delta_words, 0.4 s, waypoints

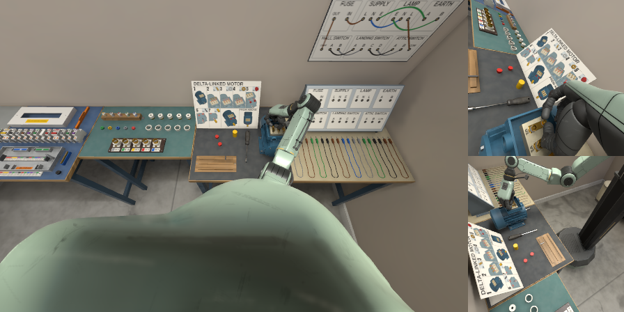R 220 724 588, 2 100 -3, -61 3 79, 0, tips 16 45 129, 30 65 132, 8 53 87, -14 49 78. Base. Camera 914, 0 88 48, 100 0 0

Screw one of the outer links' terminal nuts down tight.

R down 1 near 1 tipaway 0 open 1t509503497i495497497m500500498r500500500 B500500500
